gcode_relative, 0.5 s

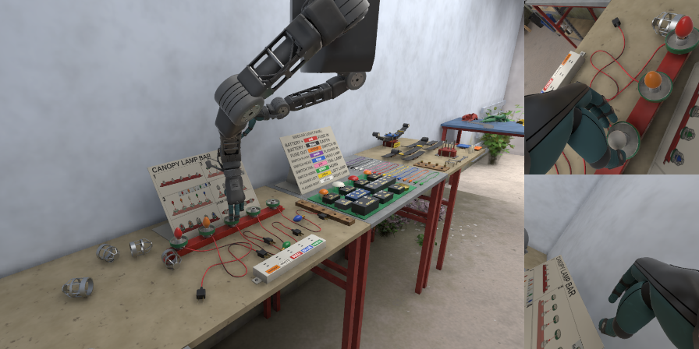R 318 -273 327, 57 10 -81, 80 15 58, 16, tips 15 25 125, 15 69 126, 7 44 74, -10 40 66. L 342 3 83, 7 -33 -94, 23 -91 33, 43, tips 14 -17 124, 24 -75 125, 6 -75 125, -10 -41 65. Base. Camera 269 1057 588, -4 -95 -32, -100 5 -2

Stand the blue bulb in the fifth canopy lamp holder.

T2 G91 G1 X-2.1 Y2.6 Z22.7 A0.3 B-0.3 C1.2 S42.2
